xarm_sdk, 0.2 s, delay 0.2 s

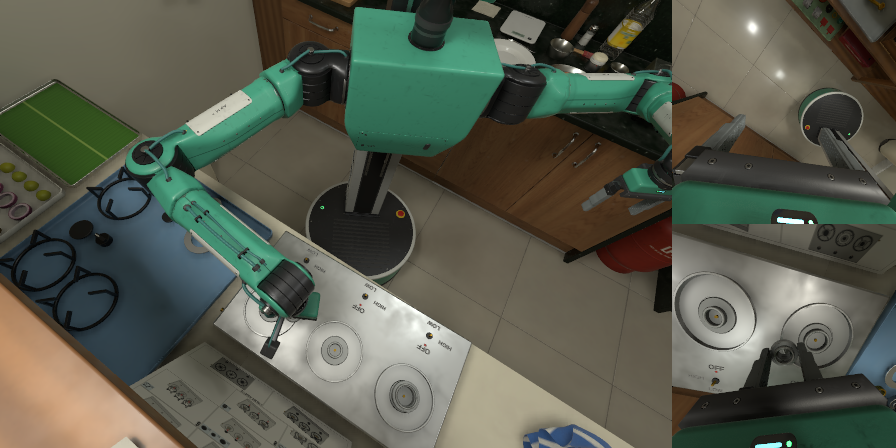R 593 -242 131, -1 -1 -100, -6 -100 1, 39. L 312 504 245, 0 0 -100, 0 -100 0, 110. Base. Camera 726 -186 833, -46 4 -89, -6 100 7
right.set_servo_cartesian([592.9, -241.8, 130.9, 179.6, 0.3, -3.6])
right.set_gripper_position(298)
left.set_servo_cartesian([312.4, 504.5, 244.9, -179.9, 0.1, 0.0])
left.set_gripper_position(850)
base.move(0.0, 0.0, 0.0)

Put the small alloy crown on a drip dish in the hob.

right.set_servo_cartesian([641.6, -164.3, 130.3, 179.7, -0.2, -12.8])
right.set_gripper_position(220)
left.set_servo_cartesian([312.3, 505.0, 244.7, -180.0, 0.1, 0.0])
